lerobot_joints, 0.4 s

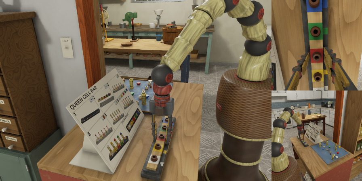R joints -32 41 20 72 0 47 -37, 622 374 45, -1 0 -100, -93 36 1, 42. Torso joints 261. Base. Camera 750 1093 595, -3 -91 -42, -100 5 -4
{"j1.pos": -32.1, "j2.pos": 40.6, "j3.pos": 19.9, "j4.pos": 71.8, "j5.pos": 0.4, "j6.pos": 47.4, "j7.pos": -36.9, "grip.pos": 32, "t1.pos": 261.1, "forward.pos": 0.0, "left.pos": 0.0, "turn_left.pos": 0.0}

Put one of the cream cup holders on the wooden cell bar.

{"j1.pos": -32.1, "j2.pos": 40.4, "j3.pos": 20.0, "j4.pos": 72.0, "j5.pos": 0.4, "j6.pos": 47.3, "j7.pos": -36.9, "grip.pos": 35, "t1.pos": 261.0, "forward.pos": 0.0, "left.pos": 0.0, "turn_left.pos": 0.0}
